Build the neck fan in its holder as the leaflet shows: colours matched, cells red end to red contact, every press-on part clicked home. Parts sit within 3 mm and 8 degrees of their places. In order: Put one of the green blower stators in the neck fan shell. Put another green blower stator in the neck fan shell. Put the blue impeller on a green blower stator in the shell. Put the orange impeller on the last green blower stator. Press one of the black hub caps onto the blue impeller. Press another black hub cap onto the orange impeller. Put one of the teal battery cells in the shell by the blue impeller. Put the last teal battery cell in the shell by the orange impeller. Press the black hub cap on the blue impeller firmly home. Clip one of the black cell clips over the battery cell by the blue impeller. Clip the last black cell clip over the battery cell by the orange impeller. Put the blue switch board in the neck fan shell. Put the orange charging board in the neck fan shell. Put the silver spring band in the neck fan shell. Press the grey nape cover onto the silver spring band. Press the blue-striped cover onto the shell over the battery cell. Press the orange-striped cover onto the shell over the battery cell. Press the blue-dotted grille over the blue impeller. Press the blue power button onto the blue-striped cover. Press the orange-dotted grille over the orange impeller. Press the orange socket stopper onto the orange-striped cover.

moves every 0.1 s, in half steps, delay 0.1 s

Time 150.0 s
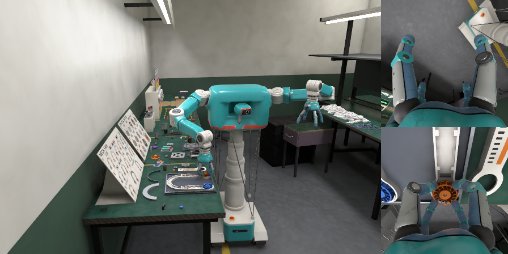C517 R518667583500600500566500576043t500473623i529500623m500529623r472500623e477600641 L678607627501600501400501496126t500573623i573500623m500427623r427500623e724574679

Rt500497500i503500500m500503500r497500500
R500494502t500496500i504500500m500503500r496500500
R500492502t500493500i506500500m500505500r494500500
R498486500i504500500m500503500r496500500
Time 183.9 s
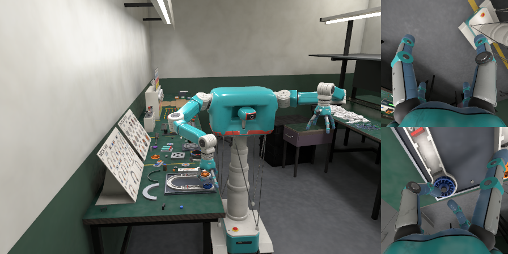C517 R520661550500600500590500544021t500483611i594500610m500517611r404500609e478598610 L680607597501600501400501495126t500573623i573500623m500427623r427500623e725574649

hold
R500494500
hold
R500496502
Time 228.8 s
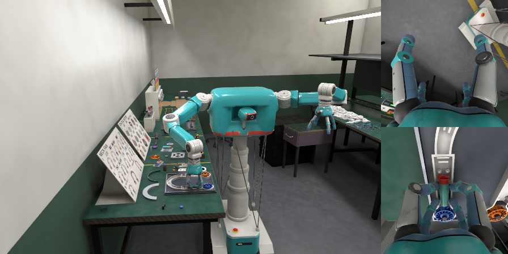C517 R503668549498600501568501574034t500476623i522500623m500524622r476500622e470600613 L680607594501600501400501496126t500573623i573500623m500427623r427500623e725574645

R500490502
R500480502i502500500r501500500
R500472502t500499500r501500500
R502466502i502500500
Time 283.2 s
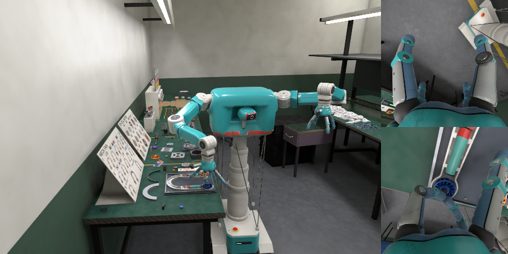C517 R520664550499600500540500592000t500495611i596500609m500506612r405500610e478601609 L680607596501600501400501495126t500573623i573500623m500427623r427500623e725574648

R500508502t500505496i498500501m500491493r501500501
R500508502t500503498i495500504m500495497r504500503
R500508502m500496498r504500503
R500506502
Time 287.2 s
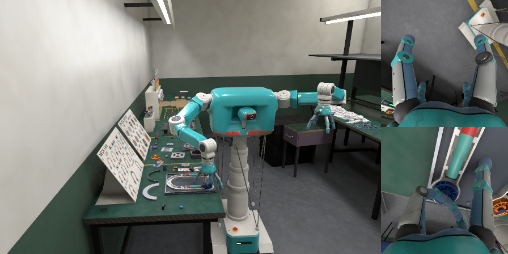C517 R520668550499600499540501592000t500497609i580500620m500505609r425500622e479603610 L680607596501600501400501495126t500573623i573500623m500427623r427500623e725575648

R500498502
R500498502
hold
hold
R498480502
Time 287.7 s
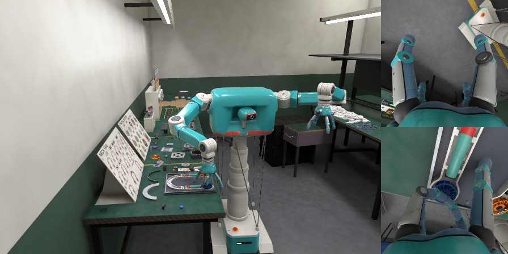C517 R520668550499600500540500592000t500496610i580500620m500504610r425500622e479603610 L680607596501600501400501495126t500573623i573500623m500427623r427500623e725574647

R500464502
R500460500
R500468502
R500476502
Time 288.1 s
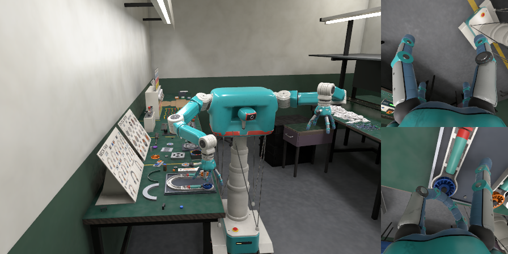C517 R520660550499600500540501592000t500496610i580500620m500504610r425500622e478600609 L680607596501600501400501495126t500573623i573500623m500427623r427500623e725574647

R500486502
R500492502
R500494502
Rt500505496i502500499m500491493r505500502
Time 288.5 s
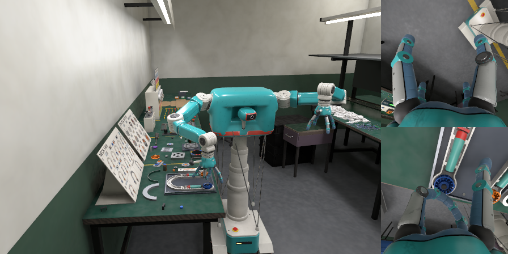C517 R520659550499600500540500592000t500496610i580500620m500504610r425500622e477599609 L680607596501600501400501495126t500573623i573500623m500427623r427500623e725574647

Rt500501499i501500499m500498498r506500502
Rt500500499i505500497m500499498r498500499
Ri507500496r492500496
Ri505500496m500498498r489500495
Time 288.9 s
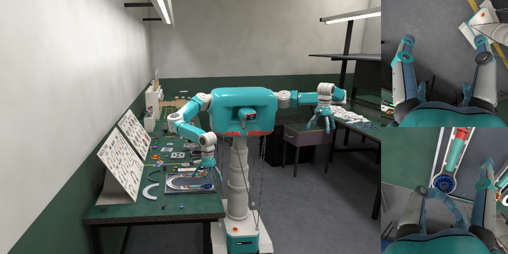C517 R520659550499600500540500592000t500495610i585500617m500505610r424500621e477599609 L680607596501600501400501495126t500573623i573500623m500427623r427500623e725574648

Rt500501499i505500496r491500496
R498498500r493500497
R484498494i506500496r496500498
R467496489r498500498
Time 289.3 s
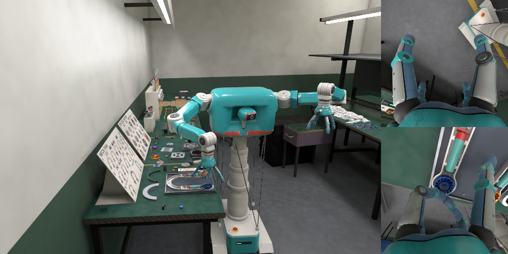C517 R519659550499600500540500592000t500495610i586500617m500505610r415500617e477599609 L680607596501600501400501495126t500573623i573500623m500427623r427500623e725574648

R447496483r499500499
R432498479
R426498477
R424496475
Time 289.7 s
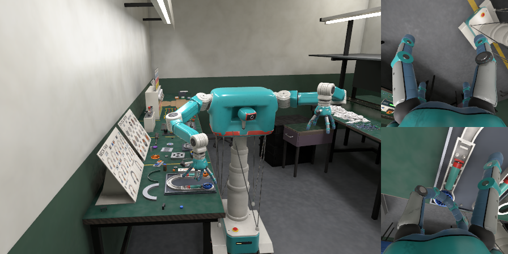C517 R505659545499600500540500592000t500495610i590500614m500505610r414500616e475597611 L680607596501600501400501495126t500573623i573500623m500427623r427500623e725574648

R424494473
R428496475
R442496480
R457496486
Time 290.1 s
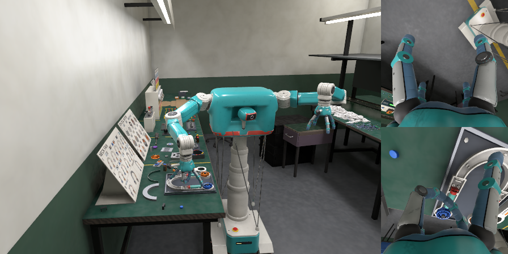C517 R490659540499600500540500592000t500495610i590500614m500505610r414500616e475596611 L680607596501600501400501495126t500573623i573500623m500427623r427500623e725574648

R473496491
R484498496
R492496499
R496496500
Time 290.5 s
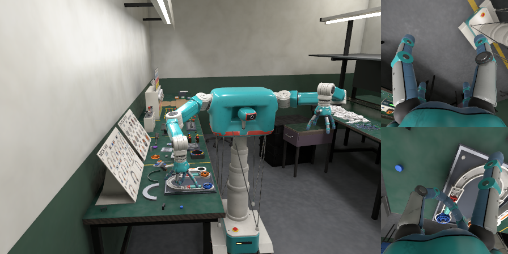C517 R486659538499600500540500592000t500495610i590500614m500505610r414500616e475596610 L680607596501600501400501495126t500573623i573500623m500427623r427500623e725574648

hold
hold
R500498502
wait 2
R513498507500494504500t500500499i501500499m500499499r499500499
R529498513501488506500t500494500i503500497m500506500r495500497
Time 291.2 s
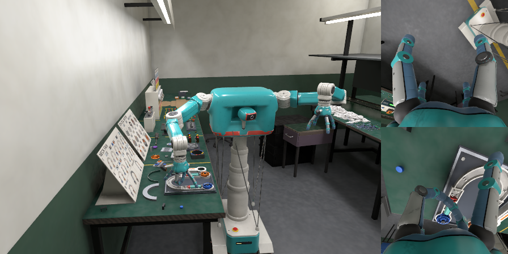C517 R486659538499600500540500592000t500495610i590500614m500505610r414500616e475596610 L680607596501600501400501495126t500573623i573500623m500427623r427500623e725574648

R546498519501480510500t500488501i506500495m500512501r492500494
R560496522503476514500t500488501i507500494m500513501r492500494
R566498526502474518500i506500495r494500495
R568498527502474518500
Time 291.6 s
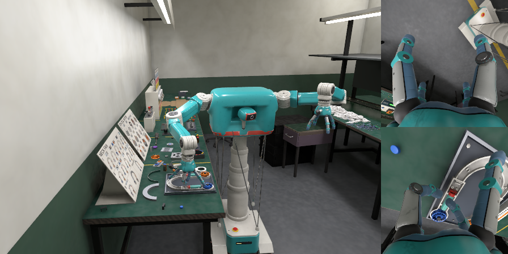C517 R498659543488599501523502597021t500482611i595500610m500517611r406500610e476596609 L680607596501600501400501495126t500573623i573500623m500427623r427500623e725574647

R568498525502472516500m500502500
R566498524504472516500
R566500526504474516500t500501500
R562500524503476514500m500499500
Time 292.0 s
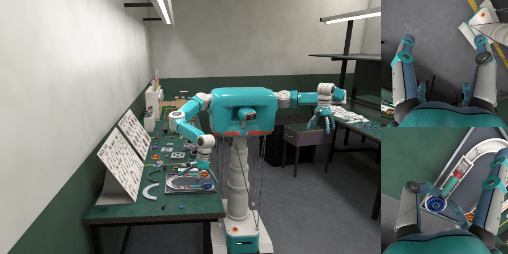C517 R511659547477597500504502600024t500481611i596500609m500519611r404500609e482595606 L680607596501600501400501495126t500573623i573500623m500427623r427500623e725574647

R546502519501482510500
R527506511501488506500
R512506505
R502504502
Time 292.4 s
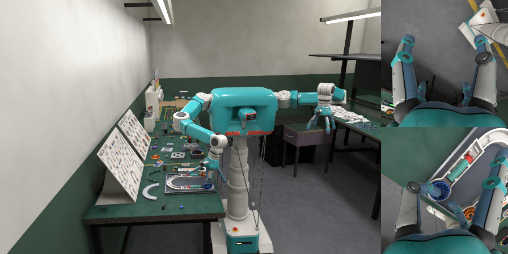C517 R519660550470596497492500600022t500482611i596500609m500518611r404500609e486596604 L680607596501600501400501495126t500573623i573500623m500427623r427500623e725574647

R500502502
hold
hold
hold
hold
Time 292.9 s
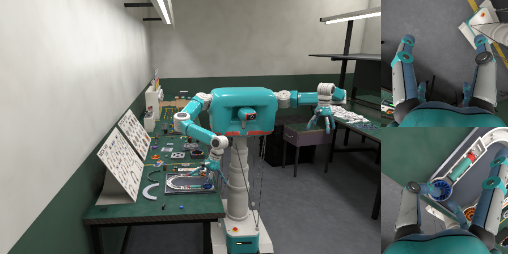C517 R519661550471596498492500600022t500482611i596500609m500518611r404500609e486597604 L680607596501600501400501495126t500573623i573500623m500427623r427500623e725574648

R500504502
R500510500
R502518500500500502500
R502522500
R500522502
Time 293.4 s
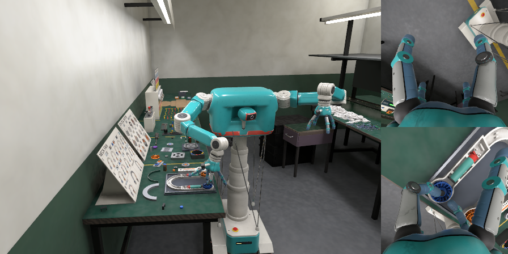C517 R520665550470595498492500600022t500482611i596500609m500518611r404500609e488599604 L680607596501600501400501495126t500573623i573500623m500427623r427500623e725574648

R500516502
R500510502
R500506500
hold
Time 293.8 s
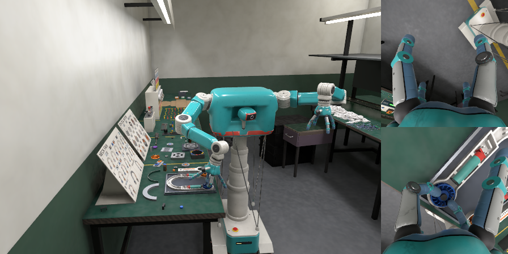C517 R520668550470595498492500600022t500482611i596500609m500518611r404500609e488600604 L680607596501600501400501495126t500573623i573500623m500427623r427500623e725574648

hold
hold
R500500502500502500500t500504501m500496501
R500502502
Rt500504500m500496500
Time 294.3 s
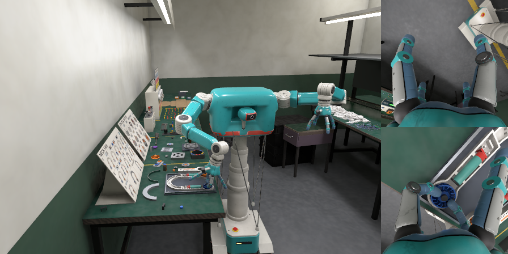C517 R520668550470595498493500600018t500485611i596500609m500516611r404500609e489600604 L680607596501600501400501495126t500573623i573500623m500427623r427500623e725574648

Rt500504500m500495500
Rt500504500
Rt500504501m500496501
Rt500503497m500494495r501500500
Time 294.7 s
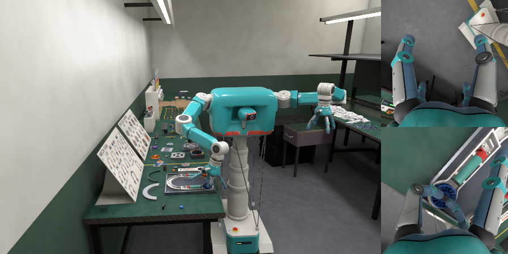C517 R520669550470595498493500600009t500489611i596500609m500512611r404500609e489600604 L680607596501600501400501495126t500573623i573500623m500427623r427500623e725574648

Rt500511490i498500502m500482484r504500503
Rt500518481i495500504m500473470r505500504
Rt500517483i493500506m500474473r505500504
Rt500514487m500478479r505500504
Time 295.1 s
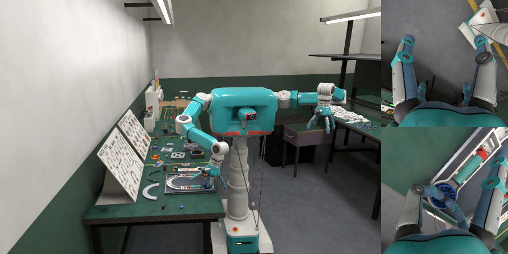C517 R520669550470595498493500600008t500490610i593500611m500511610r408500612e489601604 L680607596501600501400501495126t500573623i573500623m500427623r427500623e725574648

Rt500510491i495500504m500482485r505500504
Rt500508493i494500504m500486489r506500504
Ri495500504r506500504
Rr506500503
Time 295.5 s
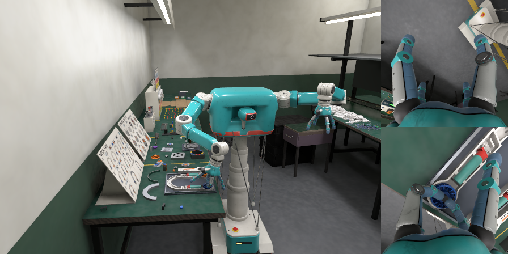C517 R520669550470595498493500600008t500490610i586500617m500511610r415500617e489601604 L680607596501600501400501495126t500573623i573500623m500427623r427500623e725574648

Ri498500500r498500498
Ri492500504r491500494
Ri494500502
Ri492500503
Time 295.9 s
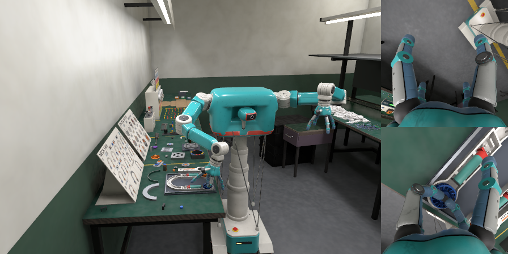C517 R520669550470595498493500600008t500490610i581500619m500511610r411500614e489601604 L680607596501600501400501495126t500573623i573500623m500427623r427500623e725574648

Ri492500502r498500498
Ri492500502
Ri492500502
Ri492500501
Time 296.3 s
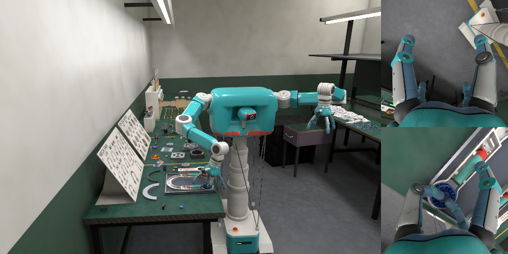C517 R520669550470595498493500600008t500490610i571500622m500511610r408500612e489601604 L680607596501600501400501495126t500573623i573500623m500427623r427500623e725574648

hold
hold
Ri496500500
hold
hold
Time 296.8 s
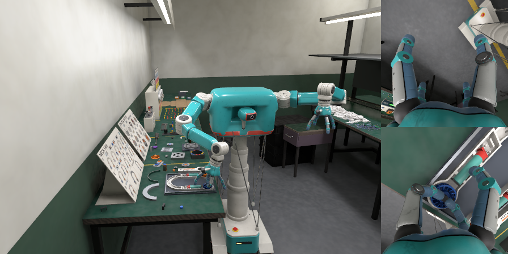C517 R520669550470595498493500600008t500490610i561500623m500511610r408500611e489601604 L680607596501600501400501495126t500573623i573500623m500427623r427500623e725574648

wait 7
R500500500501500494500
R500502500499500490500
R500504500499500488500
R500508500501500488500
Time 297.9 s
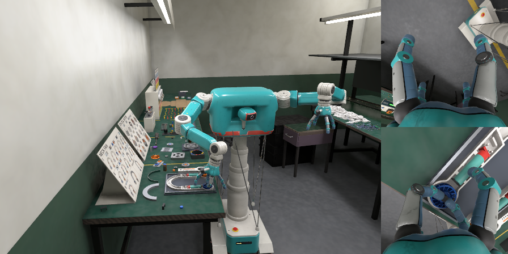C517 R520669550475597498493501600008t500490609i561500623m500511609r408500611e487601605 L680607596501600501400501495126t500573623i573500623m500427623r427500623e725574648

R500508500501498492500
Ri497500501
R500508500500500496500i494500502
Ri492500503
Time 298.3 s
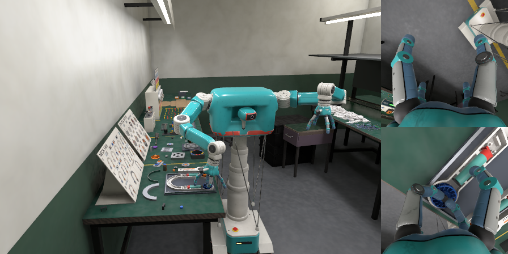C517 R520669550478597498493501600008t500490609i564500622m500511609r408500611e486601606 L680607596501600501400501495126t500573623i573500623m500427623r427500623e725574648

Ri489500503
Ri487500503
R500508500501500492500
R500508500501500490500
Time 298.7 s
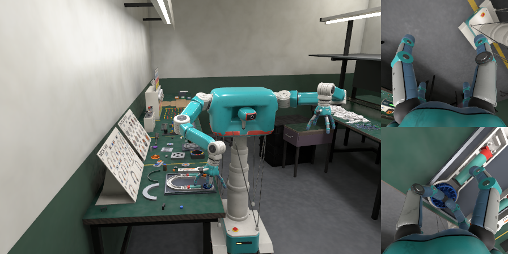C517 R520669550478598498493501600008t500490610i564500623m500511610r408500611e486601606 L680607596501600501400501495126t500573623i573500623m500427623r427500623e725574648

Ri497500500
Ri495500501
Ri492500501
Ri490500502
Ri487500503
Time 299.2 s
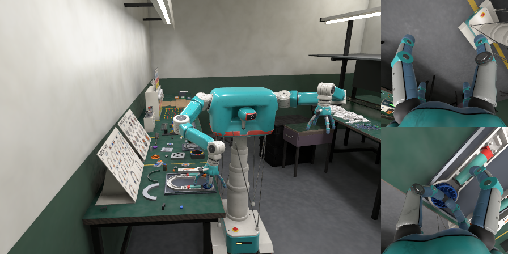C517 R520669550479598498493501600008t500490610i564500622m500511610r408500611e485601606 L680607596501600501400501495126t500573623i573500623m500427623r427500623e725574648

Ri484500504
R500510502501500492500
R500510500501500488500
Ri497500501
R500512502i494500501
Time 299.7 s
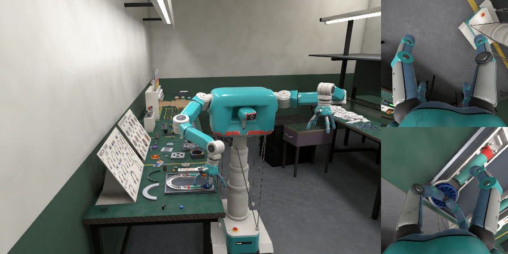C517 R520669550481598498493501600008t500490610i564500622m500512611r408500611e485601606 L680607596501600501400501495126t500573623i573500623m500427623r427500623e725574648

R500512502503498490500i491500502
Ri488500503
Ri484500504
Ri483500504
hold
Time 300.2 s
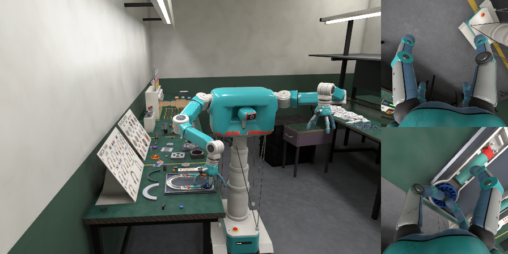C517 R520669550481598498493501600008t500490610i564500622m500512611r408500611e485601606 L680607596501600501400501495126t500573623i573500623m500427623r427500623e725574648

R500514502501500492500
R500514502501500490500
R500512502503500486500
R500514502503500486500
hold
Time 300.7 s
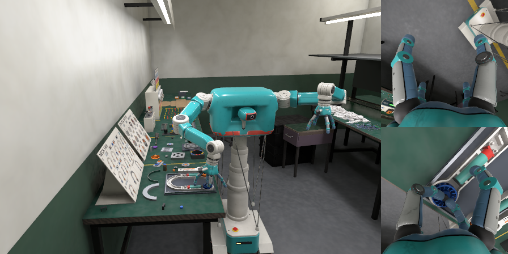C517 R520668550483598498493501600008t500490609i565500622m500512611r408500611e484601606 L680607596501600501400501495126t500573623i573500623m500427623r427500623e725574648

hold
R500516502501498486500
R500516502502498484500
R500516502504500484500
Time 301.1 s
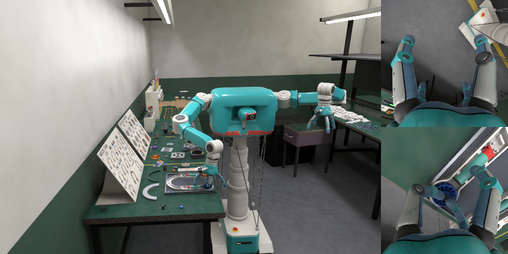C517 R520668550484599498493501600008t500490610i565500622m500512611r408500611e483601607 L680607597501600501400501495126t500573623i573500623m500427623r427500623e725574648

hold
Ri494500502
Ri490500502
Ri486500503
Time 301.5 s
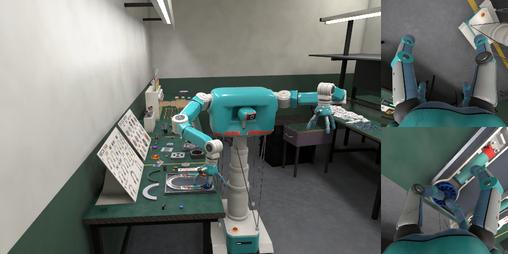C517 R520668550485599498493501600008t500490610i565500622m500512611r408500611e484601607 L680607597501600501400501495126t500573623i573500623m500427623r427500623e725574648

Ri482500503
hold
R498514502501500494500i482500504
R498510502500500502500
